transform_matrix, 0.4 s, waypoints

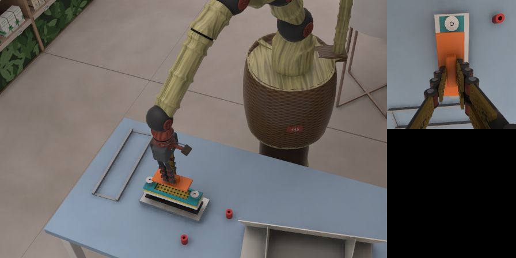R 477 -472 167, -1 1 -100, 91 -41 -1, 18. Base. Camera 1523 -297 1489, -69 -5 -72, 1 100 -8
matrix: 0.412 0.911 -0.008 0.477 0.911 -0.412 0.009 -0.472 0.005 -0.011 -1.000 0.167; gripper: 0.018
base: 0.000 0.000 0.000

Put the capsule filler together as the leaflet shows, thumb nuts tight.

matrix: 0.423 0.906 -0.005 0.478 0.906 -0.423 0.003 -0.475 0.000 -0.006 -1.000 0.149; gripper: 0.012
